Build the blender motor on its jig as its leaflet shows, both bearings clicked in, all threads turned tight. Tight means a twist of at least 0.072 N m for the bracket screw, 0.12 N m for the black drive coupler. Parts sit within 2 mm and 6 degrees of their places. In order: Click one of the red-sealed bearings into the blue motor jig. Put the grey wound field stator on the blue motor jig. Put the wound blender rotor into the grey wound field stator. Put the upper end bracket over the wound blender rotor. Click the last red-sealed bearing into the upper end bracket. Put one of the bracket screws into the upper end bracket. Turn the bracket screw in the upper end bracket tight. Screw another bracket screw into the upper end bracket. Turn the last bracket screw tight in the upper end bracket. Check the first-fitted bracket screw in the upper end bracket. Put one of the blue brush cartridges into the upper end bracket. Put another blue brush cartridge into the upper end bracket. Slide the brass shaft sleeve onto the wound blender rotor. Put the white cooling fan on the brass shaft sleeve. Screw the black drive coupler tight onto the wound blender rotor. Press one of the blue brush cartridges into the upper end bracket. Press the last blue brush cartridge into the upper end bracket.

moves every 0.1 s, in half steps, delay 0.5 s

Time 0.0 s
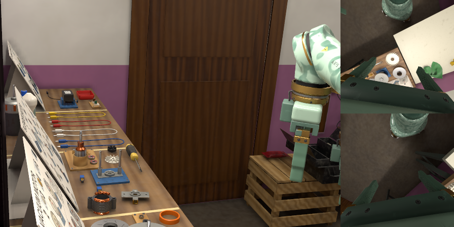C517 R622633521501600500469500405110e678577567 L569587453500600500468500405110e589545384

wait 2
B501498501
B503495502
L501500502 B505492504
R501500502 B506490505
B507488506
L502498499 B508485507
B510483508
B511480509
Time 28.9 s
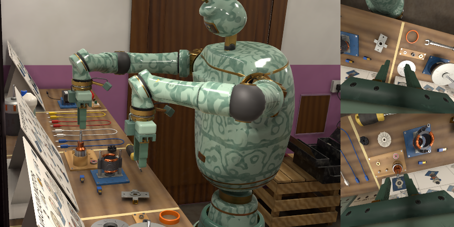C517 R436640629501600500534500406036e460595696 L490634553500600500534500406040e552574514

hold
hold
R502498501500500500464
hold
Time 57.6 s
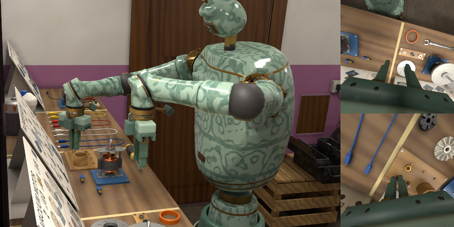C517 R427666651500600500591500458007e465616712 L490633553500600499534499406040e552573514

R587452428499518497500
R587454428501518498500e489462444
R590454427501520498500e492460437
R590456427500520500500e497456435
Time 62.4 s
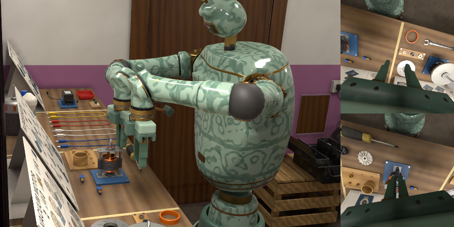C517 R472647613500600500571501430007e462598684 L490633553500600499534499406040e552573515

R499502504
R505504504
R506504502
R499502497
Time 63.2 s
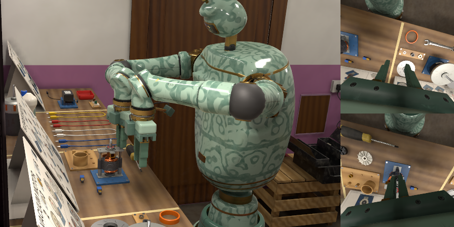C517 R472647613499600500571500430007e462598684 L490633553500600499534499406040e552573514

R499504497
R502504505
hold
R503502499
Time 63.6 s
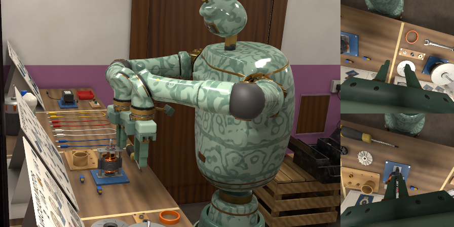C517 R472647613499600500571500430007e462598684 L490634553500600500534499406040e552573514

R503504497
R503504499
R502502501
R501502503
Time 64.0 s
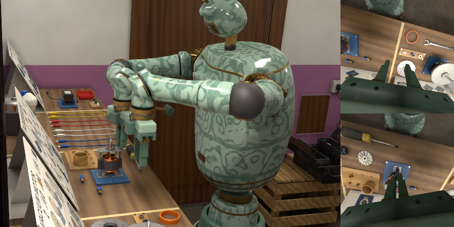C517 R472647613499600500571500430007e462598684 L490633553500600500534499406040e552573514

hold
hold
R503502499500550500500
R503502497499590497510
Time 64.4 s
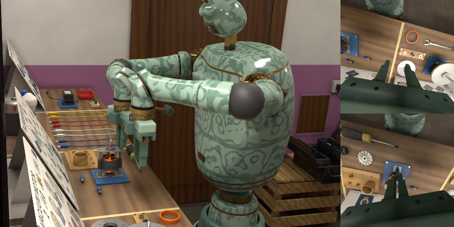C517 R472647613500600500571500430007e462598684 L490633553500600499534499406040e552573515

R503502499499570497505e497482501
R502502501500528500500
hold
R501498498
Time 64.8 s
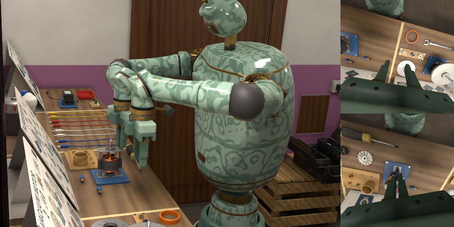C517 R472647613500600500562500421007e461597684 L490633553500600499534499406040e552573514

R505500493
R507502488
R515502489
R521502491
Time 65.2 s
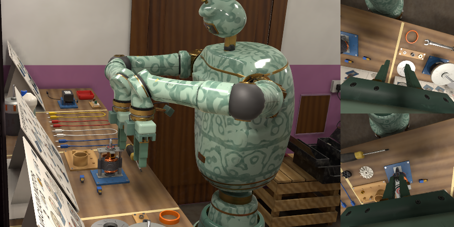C517 R472647613500600500533500406012e461594684 L490633553500600499534499406040e552573514

R515500506
R500498522
R480498520
R467500507
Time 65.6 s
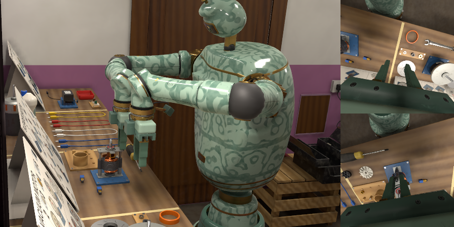C517 R473648612499600501533501406014e462594682 L490633553500600499534499406040e551573515

R475500488
R496500477e507504471
R522498481
R536498495
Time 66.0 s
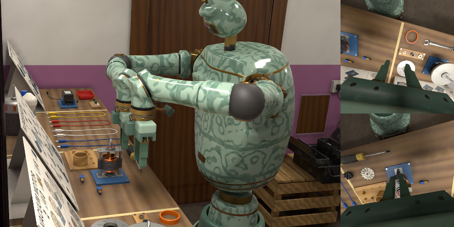C517 R474648614500600500534500406014e461594685 L491633552500600500534500406040e552573514

R528498511
R506498524
R480498520
R467500507
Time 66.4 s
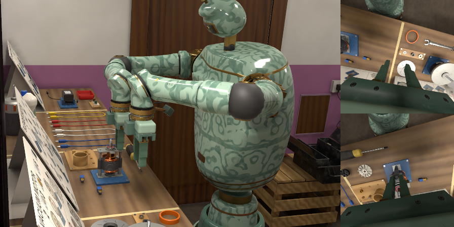C517 R471648611500600500534501406014e462595683 L490633553500600499534499406040e551573515

R473500487
R496502477
R524500481
R536498495
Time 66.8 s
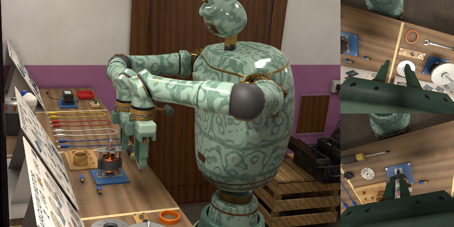C517 R474648614500600500534500406014e461594686 L491633553500600500534500406040e552573514

R527498513e498504512
R506496524e495510530
R480498520e496508528
R467500507
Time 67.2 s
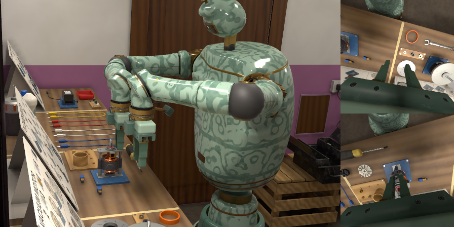C517 R471648611500600500534501406014e462594683 L490633553500600499534499406040e551573515

R473500487
R494500476
R522500481
R536498495
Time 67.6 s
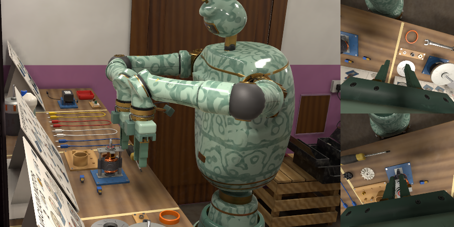C517 R474648614501600500534499406014e461595686 L491633553500600500534500406040e552573514

R527498513
R506498524
R480498520
R467498507
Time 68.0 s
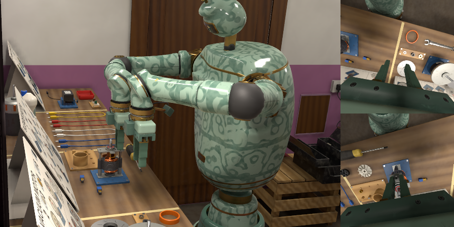C517 R471648611500600500534501406014e462594683 L490633553500600499534499406040e551573515

R473500487
R496502477e507506471
R522500481
R536498495
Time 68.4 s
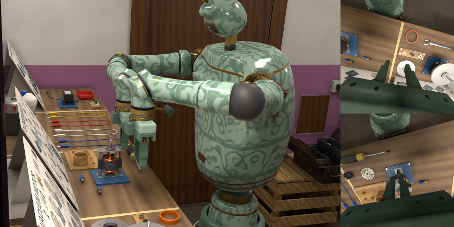C517 R474648614500600500535500406014e461594686 L491633553500600500534500406040e552573514

R527498513
R506498524
R480498520
R466498511
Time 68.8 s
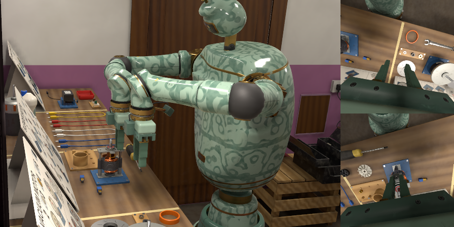C517 R471648611500600500534500406014e462595683 L490633553500600499534499406040e551573515

R467500507
R479502511
hold
hold
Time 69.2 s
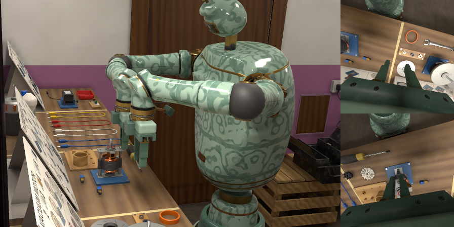C517 R474648614500600500534500406014e461594686 L491633553500600500534500406040e552573514

hold
R498500495
R508500479
R522500483
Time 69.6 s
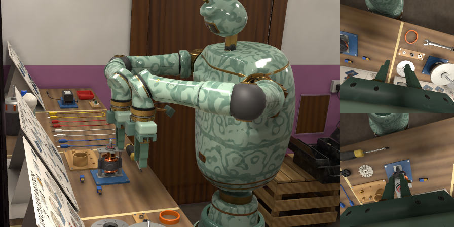C517 R471648613501600498534498406015e461595686 L491634552500600500534500406040e552573514

R534500496
R527500512e498506512
R506498524
R480498520
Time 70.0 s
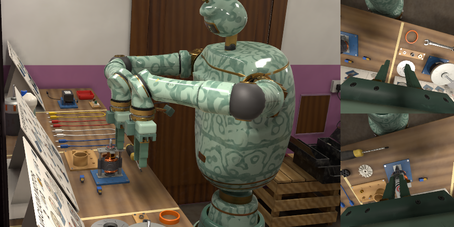C517 R471648612500600499534499406012e462594684 L490633553500600499534499406040e551573515

R467500507
R473500487
R496500477
R521500480
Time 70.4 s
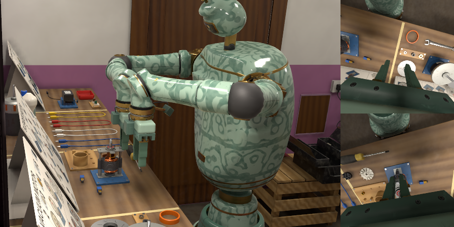C517 R474648614500600500534500406012e461594685 L490633553500600500534499406040e552573515

R534500494
R527498513
R508498524
R480498520
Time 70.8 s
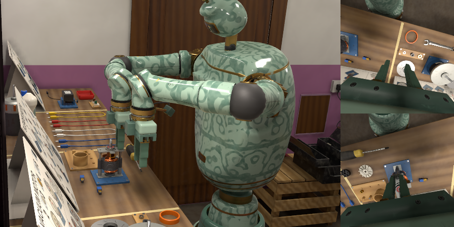C517 R471648611501600500534499406013e462595683 L490633553500600499534499406040e552573514

R467500507e498512512
R473500487
R494500476
R521500480
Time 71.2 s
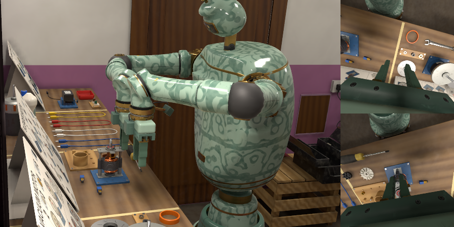C517 R474648614499600500534501406012e461593685 L490633553500600500534499406040e552573515

R536498495
R528498511
R506498524
R480498520
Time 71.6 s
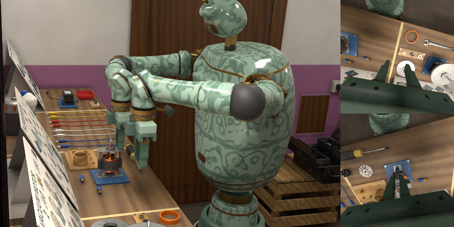C517 R471648611501600500534499406013e461595683 L490633553500600499534499406040e552573514

R467498507
R473498487
R496502477e507506471
R522500481
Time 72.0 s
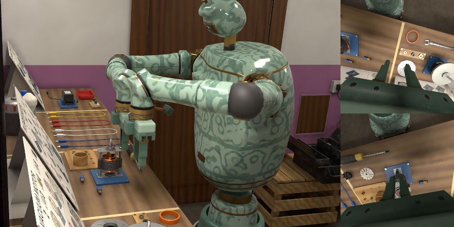C517 R474648614499600500534500406012e461594685 L490633553500600500534499406040e552573515

R536500495
R527500513
R506500524
R480500520
